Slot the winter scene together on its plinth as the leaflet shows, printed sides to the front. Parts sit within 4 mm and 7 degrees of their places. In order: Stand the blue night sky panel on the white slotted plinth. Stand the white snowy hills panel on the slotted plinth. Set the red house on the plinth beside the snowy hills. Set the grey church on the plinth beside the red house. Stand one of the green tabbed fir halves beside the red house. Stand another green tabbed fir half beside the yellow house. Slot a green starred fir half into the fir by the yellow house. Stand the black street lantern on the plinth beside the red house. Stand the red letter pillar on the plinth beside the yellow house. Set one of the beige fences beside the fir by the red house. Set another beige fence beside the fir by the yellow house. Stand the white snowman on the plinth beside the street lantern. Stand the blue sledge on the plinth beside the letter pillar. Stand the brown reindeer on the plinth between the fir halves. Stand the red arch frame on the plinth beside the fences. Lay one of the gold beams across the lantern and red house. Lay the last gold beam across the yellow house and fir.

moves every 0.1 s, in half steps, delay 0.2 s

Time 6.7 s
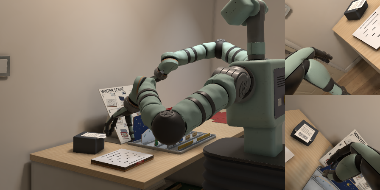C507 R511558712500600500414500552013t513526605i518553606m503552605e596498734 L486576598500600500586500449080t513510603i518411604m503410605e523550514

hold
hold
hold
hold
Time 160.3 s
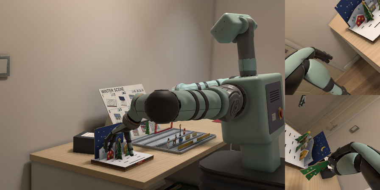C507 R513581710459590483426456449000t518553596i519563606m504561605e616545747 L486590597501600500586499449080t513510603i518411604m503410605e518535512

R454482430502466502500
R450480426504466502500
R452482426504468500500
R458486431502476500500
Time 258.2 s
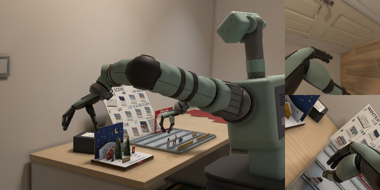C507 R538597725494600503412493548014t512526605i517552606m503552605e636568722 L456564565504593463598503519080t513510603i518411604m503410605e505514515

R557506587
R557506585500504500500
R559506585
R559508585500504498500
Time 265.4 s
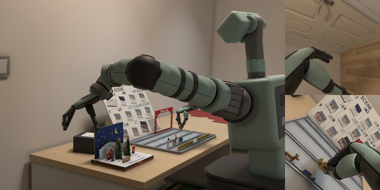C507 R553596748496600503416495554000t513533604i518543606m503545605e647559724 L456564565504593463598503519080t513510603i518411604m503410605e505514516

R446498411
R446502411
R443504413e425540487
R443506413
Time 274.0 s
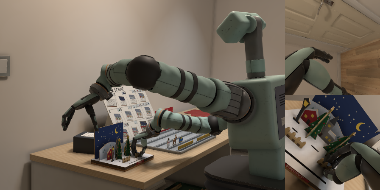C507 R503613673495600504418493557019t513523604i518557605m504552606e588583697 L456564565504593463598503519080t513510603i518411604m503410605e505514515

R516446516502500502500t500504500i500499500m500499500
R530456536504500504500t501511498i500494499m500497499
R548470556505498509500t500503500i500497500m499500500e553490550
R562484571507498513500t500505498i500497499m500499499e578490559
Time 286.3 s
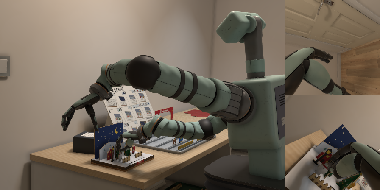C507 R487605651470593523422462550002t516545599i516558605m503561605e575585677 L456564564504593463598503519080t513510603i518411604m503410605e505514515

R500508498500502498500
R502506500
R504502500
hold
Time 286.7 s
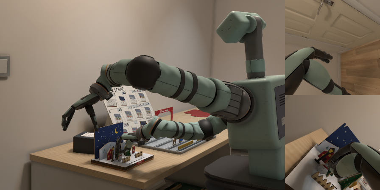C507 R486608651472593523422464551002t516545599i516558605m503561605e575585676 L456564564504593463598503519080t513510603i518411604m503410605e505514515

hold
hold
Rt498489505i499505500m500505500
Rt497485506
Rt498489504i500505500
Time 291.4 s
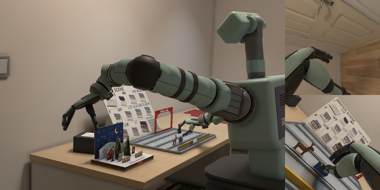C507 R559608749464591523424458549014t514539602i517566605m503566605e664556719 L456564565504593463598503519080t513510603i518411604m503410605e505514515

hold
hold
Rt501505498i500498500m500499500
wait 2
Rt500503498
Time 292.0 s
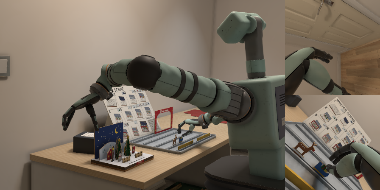C507 R559608748464591523424458549010t515542601i517565605m503566605e663556719 L456564565504593463598503519080t513510603i518411604m503410605e505514515

Rt500502499
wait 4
R502502498
R504510496500498500500
R502516496
R500516498
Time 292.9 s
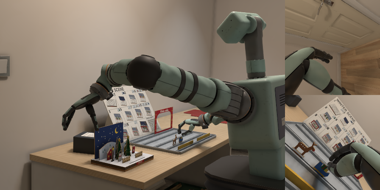C507 R559609748464591523423458548007t515545600i517565605m503565605e664557719 L456564565504593463598503519080t513510603i518411604m503410605e505514515

R502516500
R502516498
hold
R502500498
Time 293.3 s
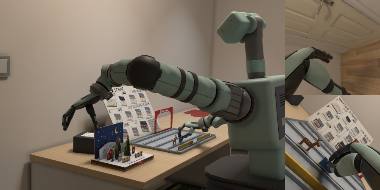C507 R560613748464591522423458548007t515545600i517565605m503565605e663561718 L456564565504593463598503519080t513510603i518411604m503410605e505514515

hold
hold
Rt501506496i501498500m500498500
hold
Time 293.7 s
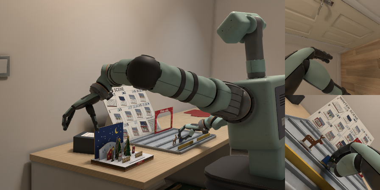C507 R560614748464591522423458548007t515545600i517565605m503565605e663561718 L456564565504593463598503519080t513510603i518411604m503410605e505514515

hold
Rt501504497i500498500m500498500
Rm500498500
Rm500498500
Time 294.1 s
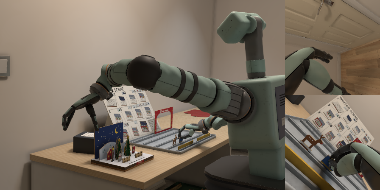C507 R560614748464591522423458548000t516551596i518563605m503563605e663561718 L456564565504593463598503519080t513510603i518411604m503410605e505514515

Rt501503499m500498500
Rt501502499i499499500
Rm501498500
hold
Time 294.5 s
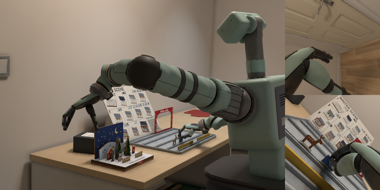C507 R560614748464591522423458548000t517552595i518563605m503562605e663561718 L456564565504593463598503519080t513510603i518411604m503410605e505514515

hold
R500490498m500497499
R500482498
R502472498
R502468498
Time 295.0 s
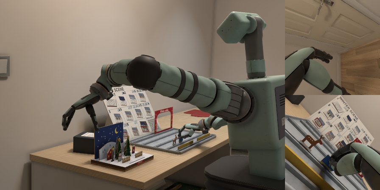C507 R559613748464591522423458548000t517553595i517563605m504562605e663560718 L456564565504593463598503519080t513510603i518411604m503410605e505514515

R502478498t499500500i501498500m499501500
hold
Rt499501500m499501501
hold
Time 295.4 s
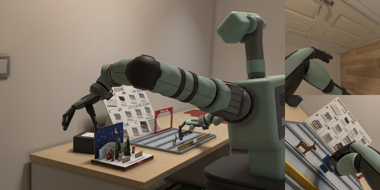C507 R560609748464591522423458548000t517553595i517563605m504561605e664557719 L456563565504593463598503519080t513510603i518411604m503410605e505514515

R500492500t500502499
R502476498
R500456496
R493444489
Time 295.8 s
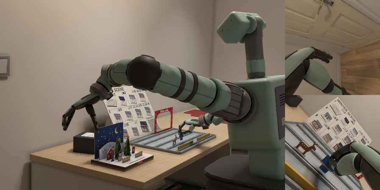C507 R559608748464591522423458548000t517553595i518562605m503562606e664556719 L456564565504593463598503519080t513510603i518411604m503410605e505514516

R483442476500498500500
R467452454
R453464436500498502500e464516512
R444480425500496502500
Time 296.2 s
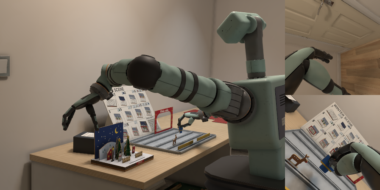C507 R556596744464591522423458547000t517553595i518562605m503562606e662549721 L456563565504593463598503519080t513510603i518411604m503410605e505514515

R441492421500494502500
R439504419500494502500
R439510419502494502500
R439512419502494502500
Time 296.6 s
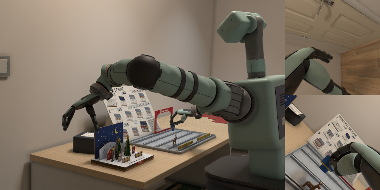C507 R544594728462590521422457545000t517553595i518562605m503562606e650561722 L456564565504593463598503519080t513510603i518411604m503410605e505514516

R439514421500494502500e423564483
R439516421500492504500e422556477
R441514419e423554471
R441514419500494502500
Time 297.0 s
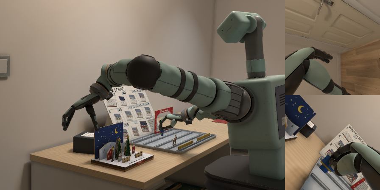C507 R531597713461590520421456542000t517553595i518562605m503562606e637573720 L456564565504593463598503519080t513510603i518411604m503410605e505514516

R441516421500494502500
R441514421500494502500
R443512421502494502500e425530455
R448514430e434522458
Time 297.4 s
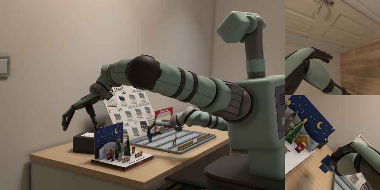C507 R516602693458589518419455538000t517553595i518562605m503562606e616587709 L456564565504593463598503519080t513510603i518411604m503410605e505514515

R456516443500498502500e448516462
R474518463
R488520481500498502500
R497512492
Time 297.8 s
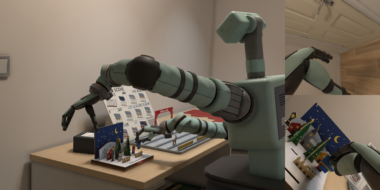C507 R505605679457589518419454536000t517553595i518562605m503562606e606590702 L456564564504593463598503519080t513510603i518411604m503410605e505514515

hold
hold
hold
hold
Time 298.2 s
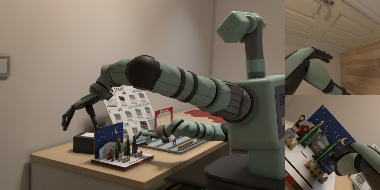C507 R503608676457588518419453535000t517553595i518562605m503562606e604592700 L456564564504593463598503519080t513510603i518411604m503410605e505514515

hold
R504496502
hold
R504498502
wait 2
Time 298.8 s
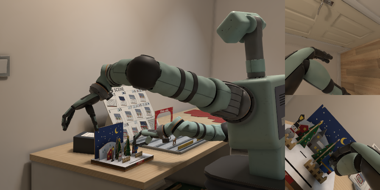C507 R503608677457588518419453535000t517553595i518562605m503562606e604592700 L456564564504593463598503519080t513510603i518411604m503410605e505514515

R502500498502506502500
R502502498504512502500
R502502498504512502500
R502500496504510504500
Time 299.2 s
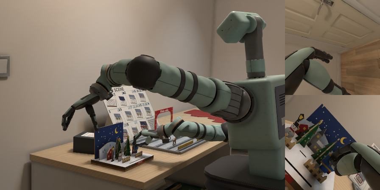C507 R503608677456588520421452537000t517553595i518562605m503562606e604593698 L456564565504593463598503519080t513510603i518411604m503410605e505514515

R502500498502508504500
R502500500502506502500
R502502500
hold
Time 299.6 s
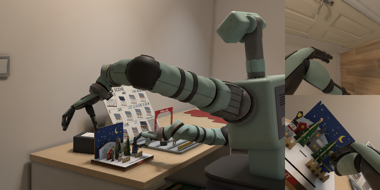C507 R503609677456586525424450542000t517553595i518562605m503562606e603596695 L456564564504593463598503519080t513510603i518411604m503410605e505514515

R502502500
R502502500
R502502500
R502504500
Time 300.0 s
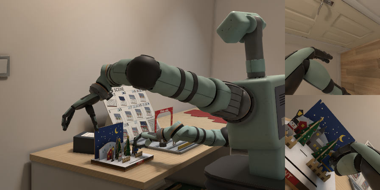C507 R503610677456586525425449542000t517553595i518562605m503562606e603596694 L456564564504593463598503519080t513510603i518411604m503410605e505514515

hold
hold
hold
R502500498500506498500
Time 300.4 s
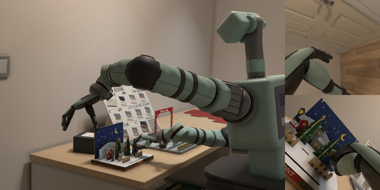C507 R503611676456586525425449542000t517553595i518562605m503562606e604596694 L456564564504593463598503519080t513510603i518411604m503410605e505514515

R500502496500508496500
R500500498500506496500
hold
hold
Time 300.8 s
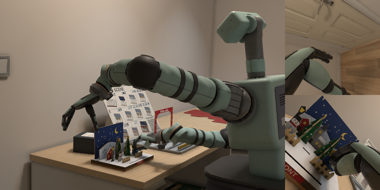C507 R503612676459587527425451545000t517553595i518562605m503562606e602597691 L456564564504593463598503519080t513510603i518411604m503410605e505514515

Rt499494504i500501500m500502500
Rt500494504i500502500
Rt500494504i500503500m500502500
R502498500t499494503i500501500
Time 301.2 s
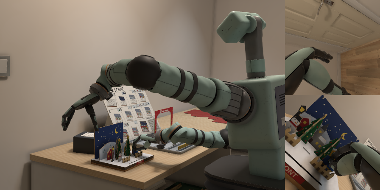C507 R503612676459587527426451545000t516551597i518563605m503563606e602597691 L456564565504593463598503519080t513510603i518411604m503410605e505514515

Rt499497501
Rt498497501
hold
Rt498497501
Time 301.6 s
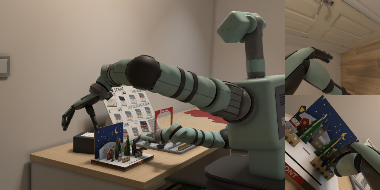C507 R503612676459587527426451545005t516547599i518564605m503564606e602597691 L456564564504593463598503519080t513510603i518411604m503410605e505514515

Rt499497501
hold
Rt500497501
hold
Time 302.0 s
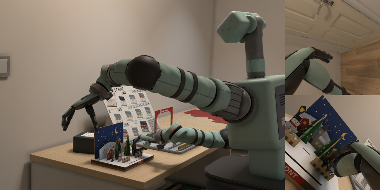C507 R503612676459587527426451545005t515547598i518564605m503564606e602597691 L456564564504593463598503519080t513510603i518411604m503410605e505514515

R504496500t500496502
R504484502
R502472502e491490507
R502468500t500500501m501501499
R502472500t500502499
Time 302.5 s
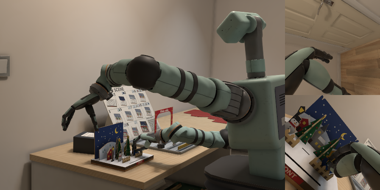C507 R503610676459587527425451545008t515544600i518564605m503564606e601597692 L456564565504593463598503519080t513510603i518411604m503410605e505514515

R502482500
hold
R502496500
hold
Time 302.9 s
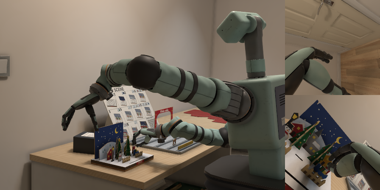C507 R503606676459587527425451545007t515545599i518564605m504565605e601596692 L456564564504593463598503519080t513510603i518411604m503410605e505513515

R504494502t498484505i499497500m500497500
R511484511t497481505i499492500m500492500
R521474525498500498500i500489500m500488500
R537476548495500493500t499494501i500499500m500501500e528488535
R552484570493500489500t501503499i500500499m500502499e547482550
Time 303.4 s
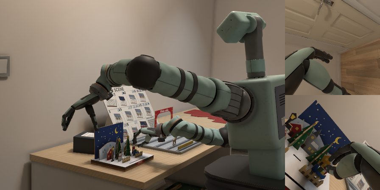C507 R504604678460587527425451545015t513532603i517559605m504560605e602596694 L456564564504593463598503519080t513510603i518411604m503410605e505513515

R561488583489500487500t500498501i500496500m500495500e558478555
R563490588488502483500t501500500i500495500m500496500e558472553
R564490588488502481500t500504499i500494499m500496500e559466551
R565488586488502481500t500498500i500498500m500498500e559458551
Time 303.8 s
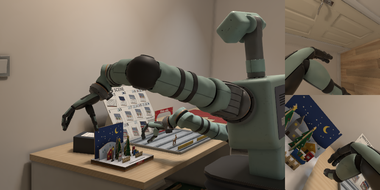C507 R515601693468592521421461548014t513529604i518555605m504557605e614591705 L456564565504593463598503519080t513510603i518411604m503410605e505514515

R563488586486502480500t500499500i500499500m500499500
R563488588486500480500t500503499i500497499m500498499
R562488590488500481500t501509497i500494498m500497499
R561488585488502483500t500497501i500501500m500499500
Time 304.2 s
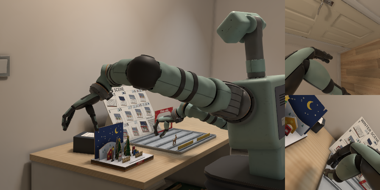C507 R530599712482598512417478552011t513529604i518552605m504554605e628581716 L456564565504593463598503519080t513510603i518411604m503410605e505514515

R558494577489502487500i500503501
R549498566493500489500m500500501
R535506546
R521512527
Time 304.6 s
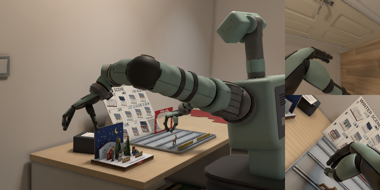C507 R543598730493600504416492553011t513529604i518551605m504553605e639571721 L456564565504593463598503519080t513510603i518411604m503410605e505514515

R509508511500502498500
hold
R500498498500500500500
hold
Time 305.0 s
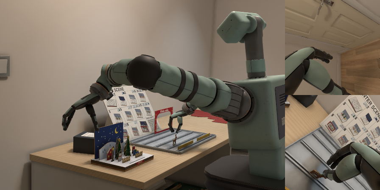C507 R546600736496600503416495554012t513527604i518552605m504552605e642571721 L456564565504593463598503519080t513510603i518411604m503410605e505514515

hold
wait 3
R500498496
hold
hold
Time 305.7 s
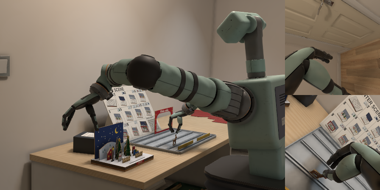C507 R546600735495600503416495554012t513527604i518552605m504552605e642571721 L456564565504593463598503519080t513510603i518411604m503410605e505514515

hold
R502504498
R504512498500498500500
R504522498
R502530498
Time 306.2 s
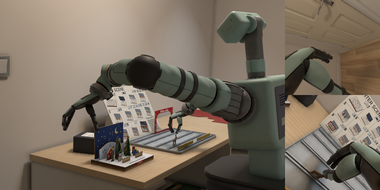C507 R546602735495600503416495553012t513527604i518552605m504552605e642572720 L456564565504593463598503519080t513510603i518411604m503410605e505514515

R500534498
R502534498
R502520498
hold
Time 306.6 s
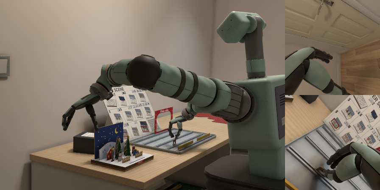C507 R546609735495600502415495553013t513527604i518552605m504552605e642575718 L456564565504593463598503519080t513510603i518411604m503410605e505514515

hold
hold
Rt500505500i500496500m500495500
hold
Rt500505500i500496500m500495500
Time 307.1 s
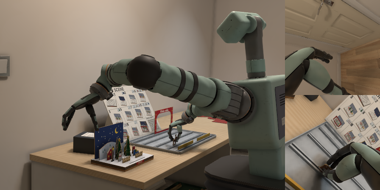C507 R546611735495600503415495553011t513528604i518551605m504551605e642576718 L456564565504593463598503519080t513510603i518411604m503410605e505514515

Rt500505500i500496500m500494500
Rt500504500i500496500m500495500
Ri500496500m500497499
Rt500502499m500498499
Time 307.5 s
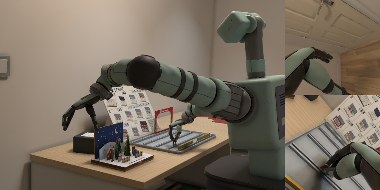C507 R546611735495600503415495553001t513532605i518546605m504545606e642576718 L456564565504593463598503519080t513510603i518411604m503410605e505514515

Rt500507498i500498499m500497499
Rt501512496i499495498m500496498
Rt501514495i499494497m500495497
Rm500494497
